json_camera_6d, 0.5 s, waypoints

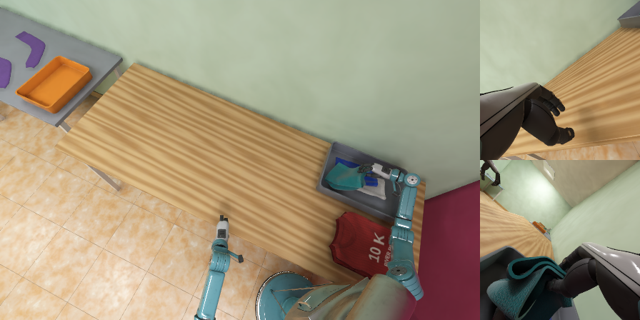R 651 62 1289, -51 11 85, -68 -66 -32, 5, tips 19 32 126, 22 54 127, 4 52 127. L -75 313 1106, -8 19 98, -2 98 -19, 37, tips 15 -21 124, 21 -73 126, 4 -73 125. Base. Camera 1296, 8 -44 -90
{"right": {"position": [0.651, 0.062, 1.289], "rotation": [-0.527, 0.744, -0.411, -0.678, -0.660, -0.325], "gripper": 0.005, "thumb": [0.019, 0.032, 0.126], "index": [0.022, 0.054, 0.127], "middle": [0.004, 0.052, 0.127]}, "left": {"position": [-0.075, 0.313, 1.106], "rotation": [0.997, 0.031, 0.073, -0.016, 0.982, -0.190], "gripper": 0.037, "thumb": [0.015, -0.021, 0.124], "index": [0.021, -0.073, 0.126], "middle": [0.004, -0.073, 0.125]}, "base": [0.000, 0.000, 0.000]}

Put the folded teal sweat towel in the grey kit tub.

{"right": {"position": [0.725, 0.146, 1.335], "rotation": [-0.543, 0.734, -0.408, -0.635, -0.677, -0.373], "gripper": 0.000, "thumb": [0.019, 0.067, 0.111], "index": [0.018, 0.029, 0.115], "middle": [0.004, 0.041, 0.120]}, "left": {"position": [-0.075, 0.313, 1.106], "rotation": [0.997, 0.031, 0.074, -0.016, 0.982, -0.190], "gripper": 0.037, "thumb": [0.015, -0.021, 0.124], "index": [0.021, -0.073, 0.126], "middle": [0.004, -0.073, 0.125]}, "base": [0.000, 0.000, 0.000]}
